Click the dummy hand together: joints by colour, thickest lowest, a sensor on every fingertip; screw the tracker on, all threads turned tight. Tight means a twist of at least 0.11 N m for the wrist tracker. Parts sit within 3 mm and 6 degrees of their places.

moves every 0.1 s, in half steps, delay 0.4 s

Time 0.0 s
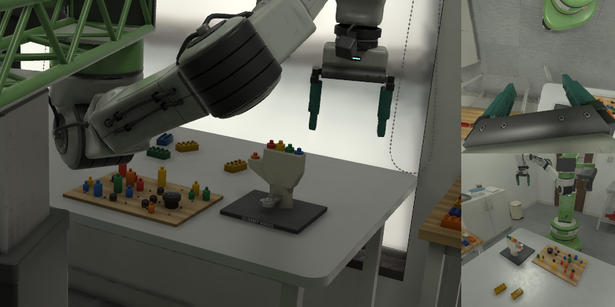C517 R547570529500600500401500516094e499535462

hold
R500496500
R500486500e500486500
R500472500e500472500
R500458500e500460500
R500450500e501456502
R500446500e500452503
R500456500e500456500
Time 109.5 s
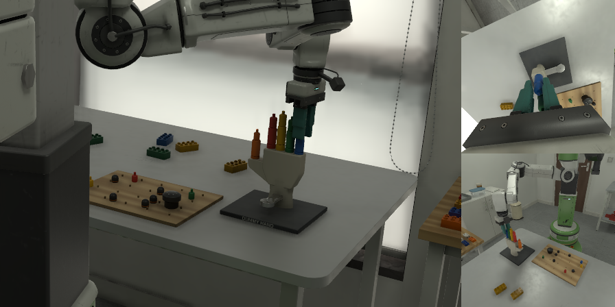C517 R548610664500600500439500421024e540527582

R496440501
R488418504500498500500e492452496
R466420512e488450504
R435440521498496501500e484456518
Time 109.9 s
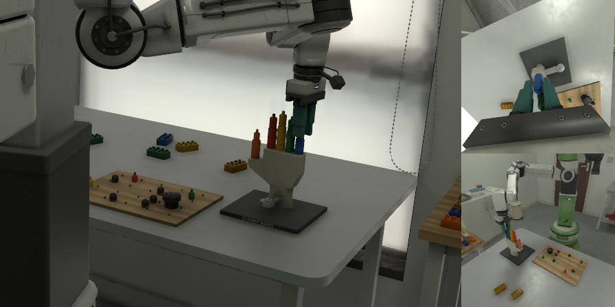C517 R548607664500600500439500421024e540525581

R410478529498496501500
R400510535500496500500
R400538535500496500500e488514548
R404552534500496500500e486520553
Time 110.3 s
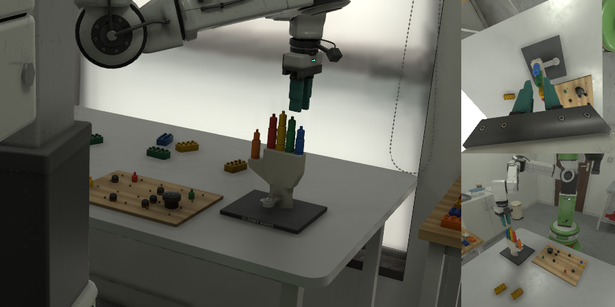C517 R541592667500600500440500420024e538516582

R407558531e484526554
R407560531500496500500e481532559
R408562533e478534559
R408562533501496502500e473536563
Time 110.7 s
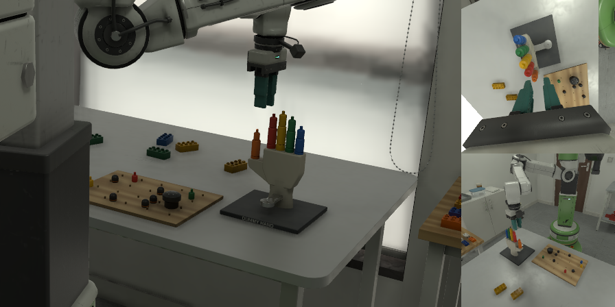C517 R520598674500600500443500418024e535517592

R409562530501496502500
R410560532500496500500
R410560532500496500500
R410560532e456544561
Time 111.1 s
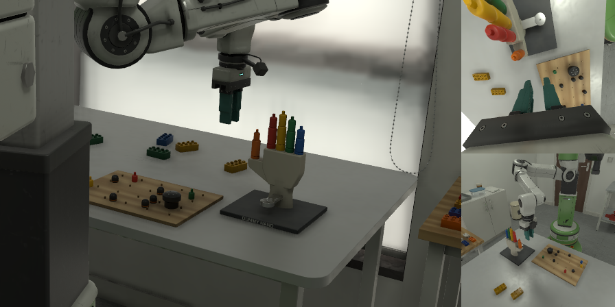C517 R501611680500600500445500417024e531524605

R409562530500498500500e451544560
R407560531500496500500e446544561
R410560532
R410560532503496500500
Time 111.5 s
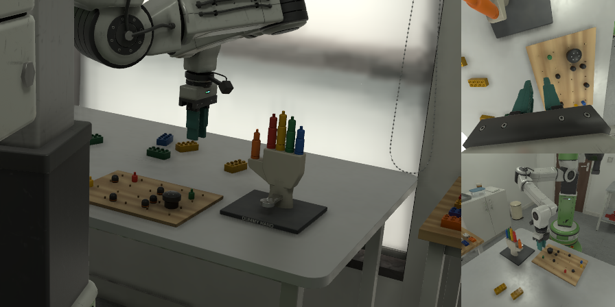C517 R482624687500600500447500415024e522534618

R416556529e435544550
R425548525500496500500
R441538519
R456530515
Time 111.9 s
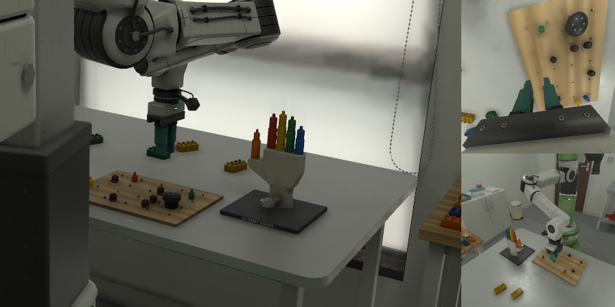C517 R463637694500600500449500414024e510545630

R473516509
R488506504
hold
hold
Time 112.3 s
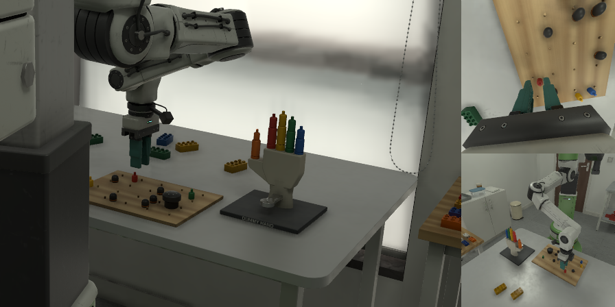C517 R450646698500600499451499413024e499552637

hold
R500516500
R500532500
R500536500e490518503
R500524500503500500500
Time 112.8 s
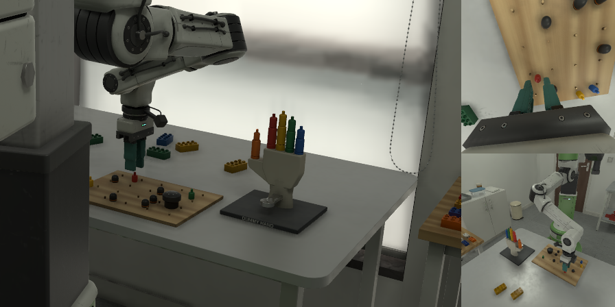C517 R448647699500600500451500413024e497553638

R500512500
R502504499
hold
R499500498500500500476
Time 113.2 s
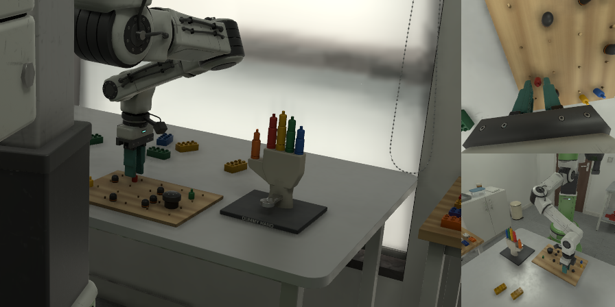C517 R448653699500600500451500413024e496556638

hold
R500498500
hold
hold
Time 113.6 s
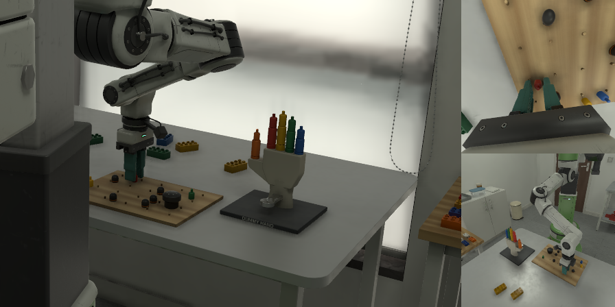C517 R448654699500600501451501413024e496556638

hold
hold
hold
R503480497
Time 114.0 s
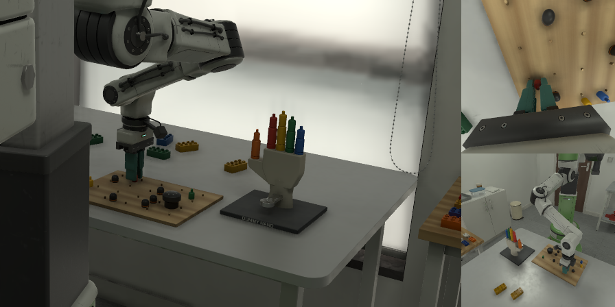C517 R448654699500600501451500413014e496556638

R510458497
R532442492500498500500
R556436483500496500500e551450474
R575434475497496500500e561448464
R582434475497496500500e561450458
R585438472500496500500e564448451
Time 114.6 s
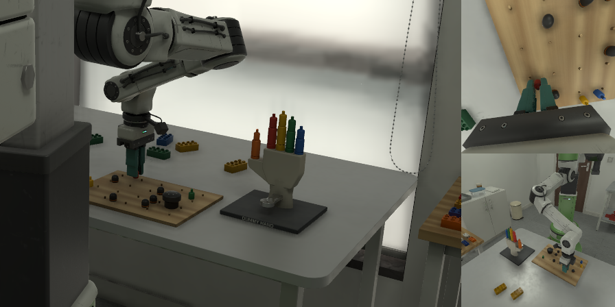C517 R450648698500600501451501413014e500552636

R588436473500494500500
R588436473
R587438474500496500500
R587436474500496500500e543452445
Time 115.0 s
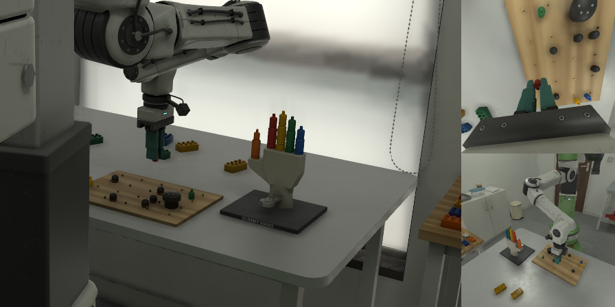C517 R466635694500600500453500411014e513541627

R587436474499496498500e537450444
R587436474499496498500e533456445
R588438473500496500500e532460441
R588436473498494501500e527464445
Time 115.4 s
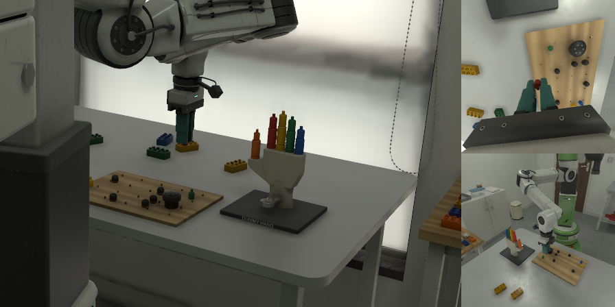C517 R484621688500600501456501410014e524531615

R587436474e523466446
R587438474500496500500e518466449
R585442475500496500500e516474453
R579452477500496500500e513480459
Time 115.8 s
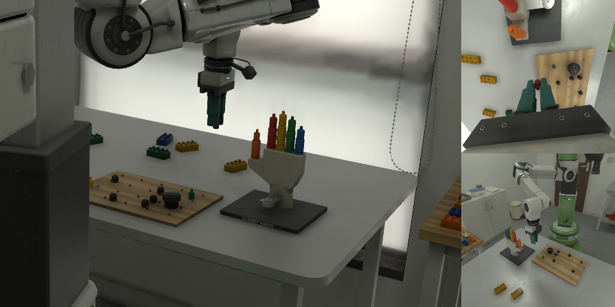C517 R502608682500600501459501409014e531523603

R569466480e511488468
R553484483499498498500e508496478
R538498487e506502485
R521504494500498500500e504504492
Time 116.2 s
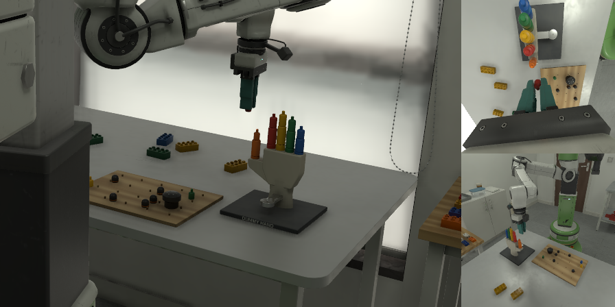C517 R520596677499600501462500407014e535517593

hold
hold
R500500500
hold
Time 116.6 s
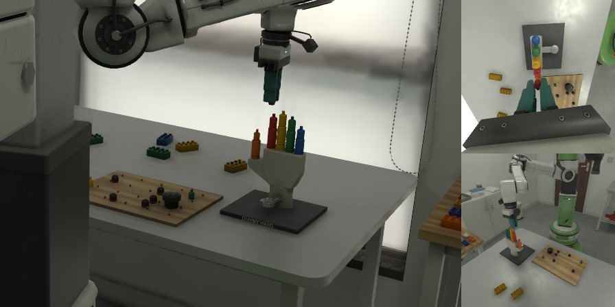C517 R531593674500600500464500407014e536517589

R500508500
R500522500499502498500
R498528501
R497520500
R499510498500508500500
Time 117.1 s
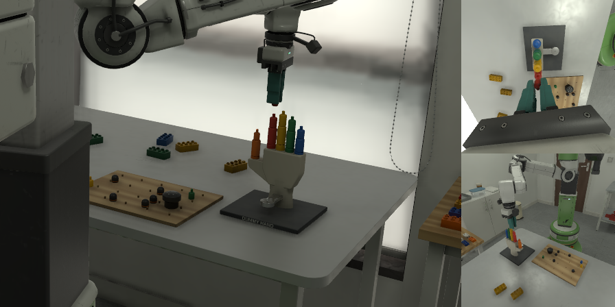C517 R531593674500600500464500407014e536517589

R502506499500524500500
R500506500500534500500e497494503
R500508500500538500500
R500508500500530500500
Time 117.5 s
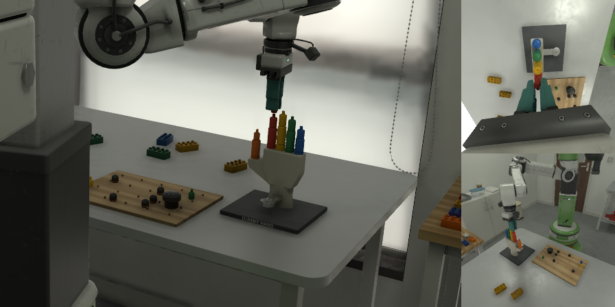C517 R531598674500600500463500407014e536520590

R500506500500516500500
hold
hold
R499508498
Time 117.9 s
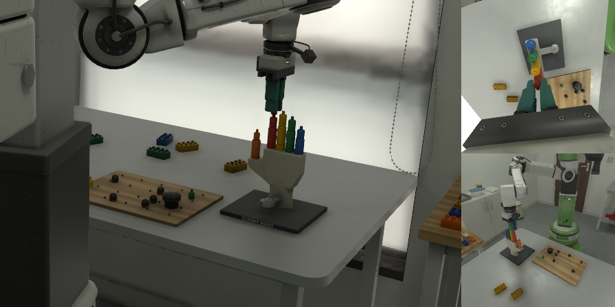C517 R531598674500600500442500418014e536519591

R499510498
R499516498
R499520498
R499526498
R499530498
R499530498
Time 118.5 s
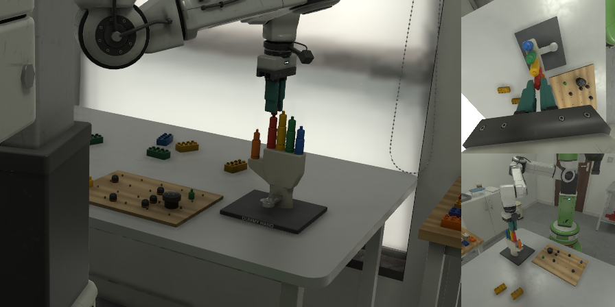C517 R531599674501600500439501421014e536519591

R499522498
hold
hold
R499508498
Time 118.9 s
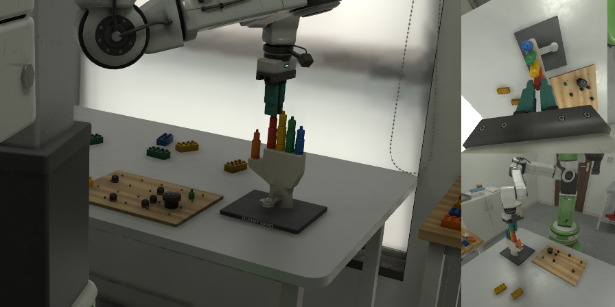C517 R531600674501600500439501421014e536520591

R499498498
R499494498e499492498
Re498492501
hold
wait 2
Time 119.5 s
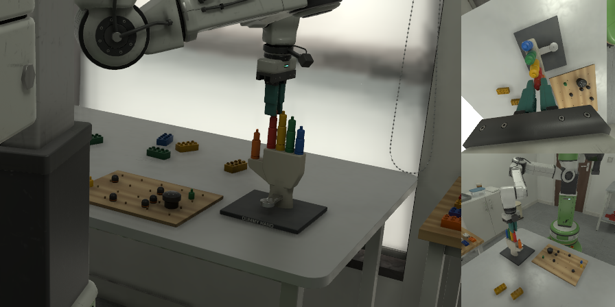C517 R531600674500600500439500421014e536520591

R500494500500500500510
hold
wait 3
R499502498
R499490498
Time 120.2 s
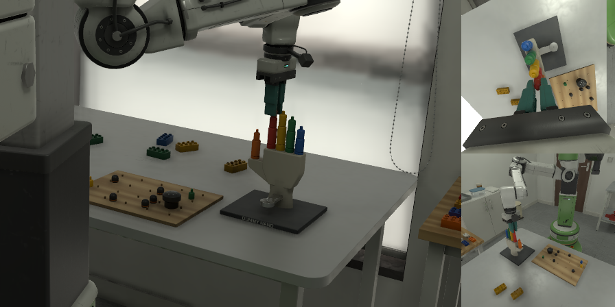C517 R531600674500600500439500421014e536519591

R499468498
R487446500500498500500
R464434503500494500500e487458500
R437446507500492500500e483458511
